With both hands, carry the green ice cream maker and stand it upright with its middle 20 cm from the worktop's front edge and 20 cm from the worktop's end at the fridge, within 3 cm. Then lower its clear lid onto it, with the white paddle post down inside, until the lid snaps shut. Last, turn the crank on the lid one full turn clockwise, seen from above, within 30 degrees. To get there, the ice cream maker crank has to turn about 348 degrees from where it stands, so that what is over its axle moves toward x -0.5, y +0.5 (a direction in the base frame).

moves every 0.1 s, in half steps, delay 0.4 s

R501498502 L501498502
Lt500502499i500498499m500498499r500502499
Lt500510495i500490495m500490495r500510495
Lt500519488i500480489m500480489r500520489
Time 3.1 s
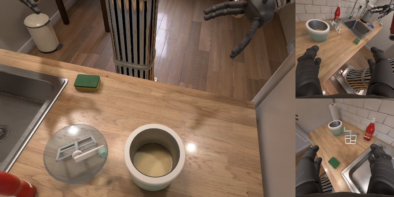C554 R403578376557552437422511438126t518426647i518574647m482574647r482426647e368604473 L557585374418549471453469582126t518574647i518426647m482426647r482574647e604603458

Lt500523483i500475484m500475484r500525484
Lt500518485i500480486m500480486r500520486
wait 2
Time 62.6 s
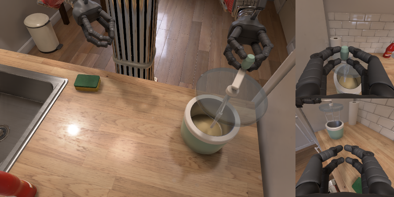C554 R469600381561547436428500431000t518491643i518503643m482506643r482494643e388611475 L565582340476510403403500524016t519515645i518484645m482484645r482512645e597604472

Rt500507496i500487493m500488494r500512494
Rt500500499i500497499m500497499r500503499
Rt500494502i500506503m500505503r500495503
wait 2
Rt500512494i500483490m500483490r500517490
Rt500526485i500466475m500466476r500534476
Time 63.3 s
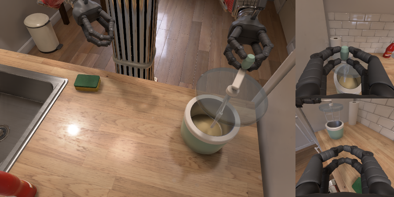C554 R469600381561547436428500431000t518490643i518503643m482506643r482493643e388611475 L565582340476510403403500524016t518515645i518484645m482484645r482512645e597604472

Rt500529482i500462469m500463470r500538470
Rt500523487i500469476m500469477r500532477
Rt500516491i500477484m500477485r500524485
Rt500509495i500485491m500485492r500515492
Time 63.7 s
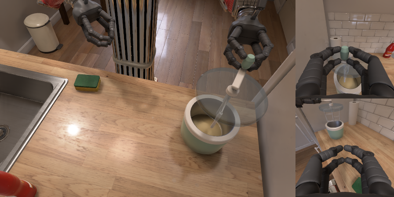C554 R469600381561547436428500431000t518492642i518502642m482505642r482495642e388611475 L565582340476510403403500524016t518515645i518484645m482484645r482512645e597604472

Rt500502499i500494498m500494498r500506498
Rt500495502i500504502m500504502r500496502
Rt500494502i500505503m500505502r500495502
Rm500504502
Rt500506498i500493497m500492497r500508497
Rt500520490i500474483m500473484r500527484
Rt500530482i500461468m500460470r500540470
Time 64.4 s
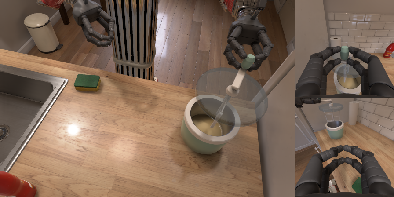C554 R469600381561547436428500431000t518489644i518505644m482508643r482492643e388611475 L565582340476510403403500524016t518515645i518484645m482484645r482512645e597604472

Rt500524485i500468475m500467475r500533475
Rt500516491i500476484m500475484r500525484
Rt500509495i500484491m500484491r500516491
Rt500502499i500494497m500493497r500507497
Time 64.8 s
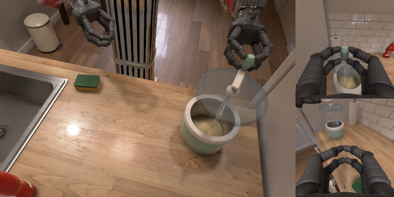C554 R469600381561547436428500431000t518493642i518502642m482505642r482495642e388611475 L565582340476510403403500524016t518515645i518484645m482484645r482512645e597604472

Rt500495501i500503502m500503501r500497501
Rt500495502i500505503m500504502r500495502
hold
Rt500504499i500495498m500494498r500506498
Rt500519491i500475484m500475485r500525485 Lt499468480i501540476m501542471r501458471
Rt500529482i500462469m500462471r500539471 Li501540476m501542471r501458471
Rt500524485i500468474m500467475r500534475 Li501540476m501542471r501459471
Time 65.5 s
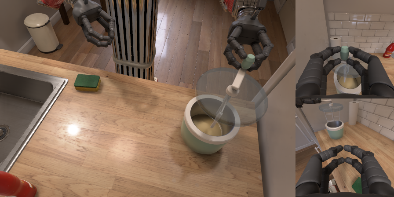C554 R469600381561547436428500431003t518487644i518506645m482509644r482491644e388611475 L565582340476510403403500524016t518515645i518484645m482484645r482512645e597604472

Rt500517490i500476483m500475483r500525483 Lt500468480i501540476m501542471r501459471
Rt500510495i500485491m500483491r500516491 Li501540476m501542471r501459471
Rt500503499i500494497m500493497r500507497 Li501540476m501542471r501459471
Rt500496502i500503502m500503502r500497502 Li501540476m501542471r501459471
Rt500495502i500505503m500504502r500496502 Li501540476m501542471r501458471
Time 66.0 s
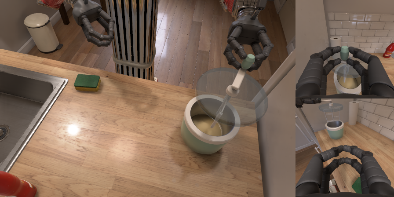C554 R469600381561547436428500431000t518492643i518503643m482505643r482495642e388611475 L565582340476510403403500524016t519515645i518484645m482484645r482512645e597604472

Rt500496501m500504501 Li501540476m501542471r501458471
Rt500505497i500492496m500493496r500507496 Li501540476m501542471r501459471
Rt500520489i500473482m500474483r500525483 Li501540476m501542471r501459471
Rt500530481i500461467m500462469r500538469 Li501540476m501542471r501459471
Rt500524486i500468475m500468476r500532476 Li501540476m501542471r501459471
Rt500516491i500476484m500476485r500524485 Li501540477m501542472r501459471
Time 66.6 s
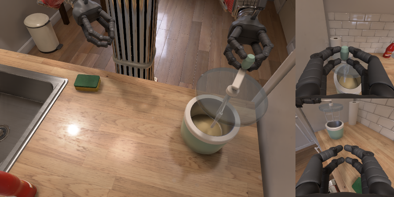C554 R469600381561547436428500431003t518488644i518507646m482509644r482491644e388611475 L565582340476510403403500524016t519515645i518484645m482484645r482512645e597604472

Rt500509495i500484491m500485492r500515492 Li501540477m501542472r501459471
Rt500503499i500493497m500494498r500506498 Li501540477m501542472r501459472
Rt500496501i500503501m500504502r500497502 Li501540476m501542471r501459471
Rt500495502i500505503m500505503r500495503 Li501540476m501542471r501459471
Rt500496501i500505502m500504502r500496502 Li501540476m501542471r501459471
Rt500505498i500493497m500491497r500508497 Li501540477m501542472r501459472
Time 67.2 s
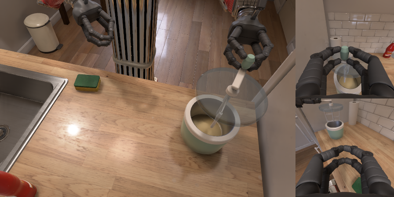C554 R469600381561547436428500431000t518492643i518503643m482505642r482495642e388611475 L565582340476510403403500524016t519515645i518484645m482484645r482512645e597604472

Rt500520490i500474483m500473484r500527484 Li501540477m501542472r501459472
Rt500530481i500461467m500460469r500540469 Li501540477m501542472r501459472
Rt500524486i500468475m500467475r500533475 Li501540477m501542472r501459472
Rt500516490i500476483m500475483r500525483 Li501540476m501542471r501459471
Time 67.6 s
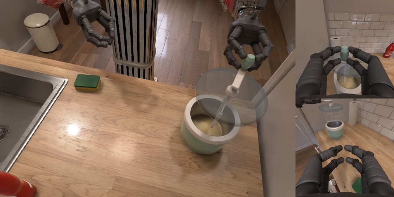C554 R469600381561547436428500431002t518488644i518506645m482508644r482492644e388611475 L565582340476510403403500524016t519515645i518484645m482484645r482512645e597604472

Rt500509495i500484491m500484491r500516491 Li501540476m501542471r501459471
Rt500502498i500493496m500493496r500507496 Li501540477m501542472r501459472
Rt500496501i500503502m500503501r500497501 Li501540477m501542472r501459472
Rt500495502i500505503m500504502r500495502 Li501540477m501542472r501459472
Li501540477m501542472r501459472
Rt500505498i500493496m500492496r500508496 Li501540476m501542471r501459471
Rt500520490i500474483m500473484r500527484 Li501540476m501542471r501459471
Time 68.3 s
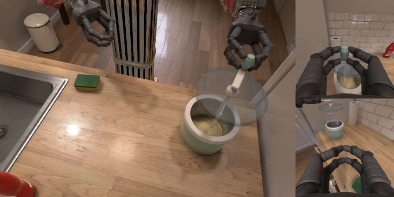C554 R469600381561547436428500431000t518491643i518503643m482506643r482494643e388611475 L565582340476510403403500524016t519515645i518484645m482484645r482512645e597604472

Rt500530481i500461467m500461469r500539469 Li501540477m501542472r501459472
Rt500524485i500468475m500467475r500533475 Li501540477m501542472r501459472
Rt500516491i500476484m500475484r500525484 Li502540477m501542472r501459472
Rt500510495i500484491m500484491r500516491 Li502540477m501542472r501459472
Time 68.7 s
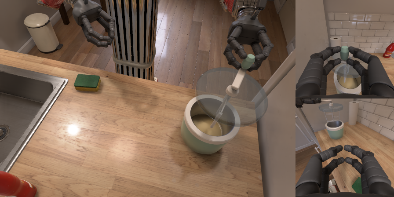C554 R469600381561547436428500431000t518491643i518502643m482505643r482494643e388611475 L565582340476510403403500524016t519515645i518484645m482484645r482512645e597604472

Rt500503499i500494497m500493497r500507497 Li502540477m501542472r501459472
Rt500496502i500503502m500503502r500497502 Li502540477m501542472r501459472
Rt500495501i500505502m500504502r500496502 Li502540477m501542472r501459472
Rm500504501 Li502540477m501542472r501459472
Rt500505497i500493496m500493496r500507496 Li502540477m501542472r501459472
Rt500520490i500474483m500475483r500525483 Li502540477m501542472r501459472
Rt500530482i500461469m500462470r500538470 Li502540477m501542472r501459472
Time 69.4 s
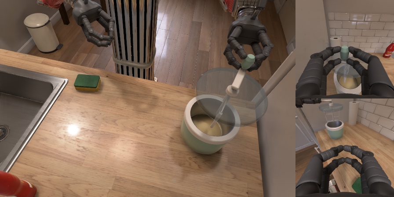C554 R469600381561547436428500431000t518489644i518505644m482507644r482492644e388611475 L565582340476510403403500524016t519515645i518484645m482484645r482512645e597604472

Rt500524486i500468476m500468476r500532476 Li502540477m501542472r501459472
Rt500516491i500476484m500476485r500524485 Li502540477m501542472r502459472
Rt500509495i500484491m500485492r500515492 Li502540477m502542472r502459472
Rt500502498i500493497m500494498r500506498 Li502540477m502542472r502459472
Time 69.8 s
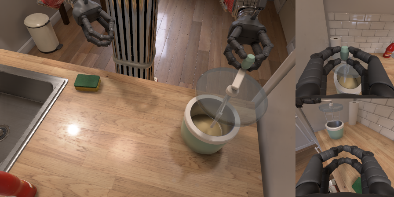C554 R469600381561547436428500431000t518493642i518502642m482505641r482495641e388611475 L565582340476510403403500524016t519515645i518484645m482484645r482512645e597604472

Rt500495501i500503502m500503502r500496502 Li502540477m502542472r502459472
Rt500495502i500505503m500505503r500495503 Li502540477m502542472r502459472
Rm500504502r500496502 Li502540477m502542472r502459472
Rt500506498i500493496m500492496r500508496 Li502540477m502542472r502459472
Rt500520490i500474483m500473484r500527484 Li502540477m502542472r502459472
Rt500530481i500461468m500461470r500539470 Li502540477m502542472r502459472
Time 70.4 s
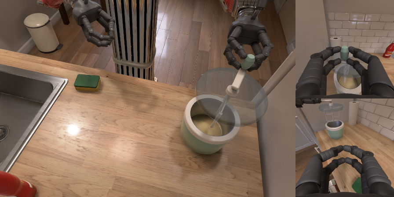C554 R469600381561547436428500431000t518489643i518505644m482508643r482492643e388611475 L565582340476510403403500524016t519515645i518484645m482484645r482512645e597604472

Rt500524485i500468475m500467476r500533476 Li502540477m502542472r502459472
Rt500516490i500476484m500475484r500525484 Li502540477m502542472r502459472
Rt500510495i500484491m500484491r500516491 Li502540477m502542472r502459472
Rt500503498i500494497m500493497r500507497 Li502540477m502542472r502459472
